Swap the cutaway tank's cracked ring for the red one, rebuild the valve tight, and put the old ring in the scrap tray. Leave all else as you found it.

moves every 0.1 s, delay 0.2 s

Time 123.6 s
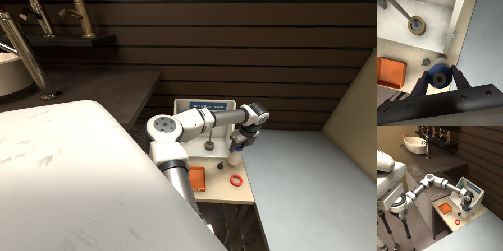C536 R557633380491598519591500541053e483563325 E550536

R500509500
R500504500
hold
hold
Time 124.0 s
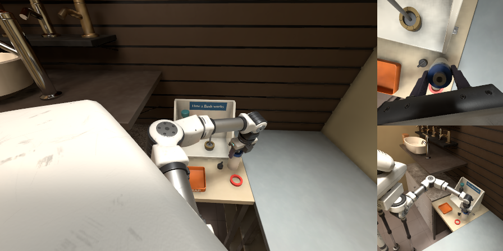C536 R557640380491598519591500540053e484566326 E550536

R500501500500500500519
hold
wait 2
R500500500
hold
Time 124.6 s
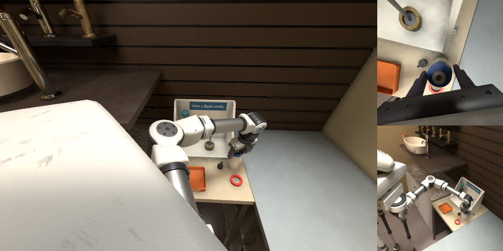C536 R557640380491598519591500540071e484566326 E550536

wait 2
R500488500500500500506
R500475500
R498467500501500500500
R494468501503502501500
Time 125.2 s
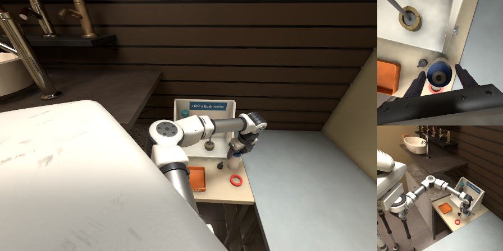C536 R557639380491598519591500540072e484566326 E550536

R484476505510505504500
R473486509517508507500
R464499515522510508500
R460508521524512508500e468496483
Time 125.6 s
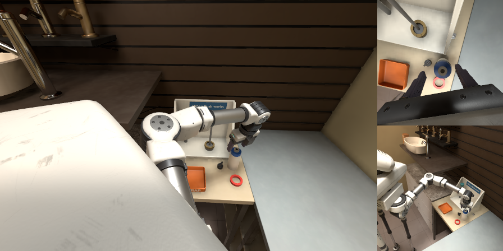C536 R554627381490596525593500538072e481558323 E550536

R462518527523511506500
R467524530520510505500
R474530533515507503500
R481531534511505502500
